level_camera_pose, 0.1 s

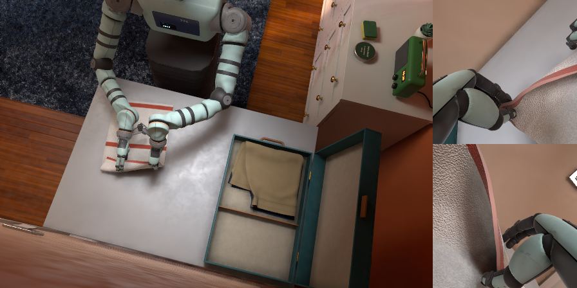R -298 1454 382, -10 82 -57, -15 -58 -80, 49, tips 13 9 105, 18 70 105, 4 70 106. L -158 1391 377, 0 100 0, 13 0 99, 0, tips 13 -38 103, 18 -46 105, 3 -43 103. Base. Camera 1495, 6 95 31, 100 -7 0
R425863345490582443485442420049t500500500i500500500m500500500 L460848344500600500513500599000t500500500i500500500m500500500 B500500500

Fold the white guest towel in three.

R424863343490582443485442420050 Lt504476486i498521489m501506497
